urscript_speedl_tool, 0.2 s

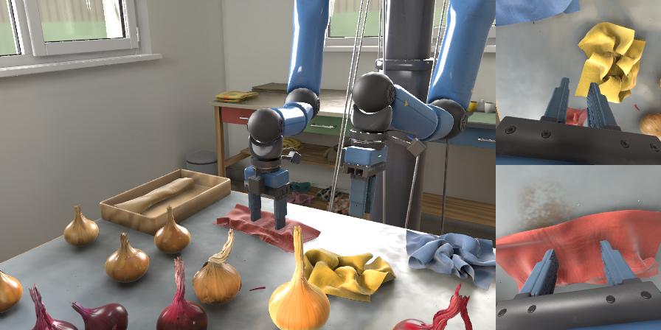R 31 433 917, 0 100 0, 75 0 -66, 62. L 208 349 774, -9 99 -11, -59 -14 -79, 28. Base. Camera 452, -1 31 95, 100 3 0

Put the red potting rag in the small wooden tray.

speedl(in_tool([0.005, -0.001, 0.007, 0.00, 0.00, 0.00]), a=5) # right
rq_move(87) # right
speedl(in_tool([0.000, 0.000, 0.000, 0.00, 0.00, 0.00]), a=5) # left
rq_move(179) # left
set_base([0.000, 0.000, 0.00])
